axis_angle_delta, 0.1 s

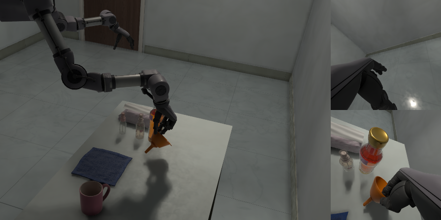R 464 -498 137, -36 -15 -92, 89 23 -39, 0, tips 15 37 124, 21 50 125, 5 52 124, -11 40 61, -27 38 56. L 594 425 162, 0 0 -100, -100 0 0, 96, tips 15 12 123, 26 -105 124, 5 -106 125, -16 -106 122, -40 -102 103. Base. Camera -48 -1606 953, 38 78 -50, 92 -39 9

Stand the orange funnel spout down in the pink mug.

right position: 0.0 0.0 0.0; rotation: -0.15 0.86 0.49 0.1; gripper: 0.0; thumb: 0.2 1.3 -0.5; index: -0.1 -0.8 -0.3; middle: 0.0 -0.5 -0.2; ring: 0.0 0.0 -0.2; little: 0.0 0.0 -0.2
left position: 0.0 0.0 0.0
base: 0.0 0.0 0.0
